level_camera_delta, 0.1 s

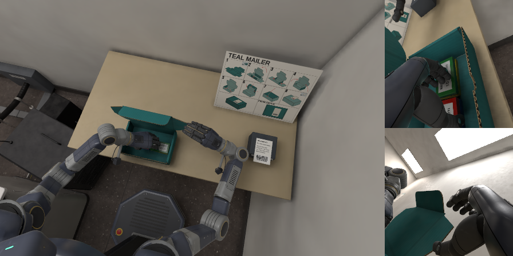R -8 853 263, -82 24 52, -33 -94 -9, 68, tips 15 7 125, 21 89 126, 4 90 125, -13 90 122, -27 90 109. L -208 993 229, 3 100 1, -100 3 -6, 67, tips 15 -6 124, 21 -88 125, 4 -88 125, -13 -88 122, -27 -90 109. Base. Camera 1883, 0 95 32, 100 0 0

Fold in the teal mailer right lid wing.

R508507507483504498496t500504500i500497500m500498500r500496500l500498500 L498507500499500503502t500500500i500500500m499496502r500500500 B500500500
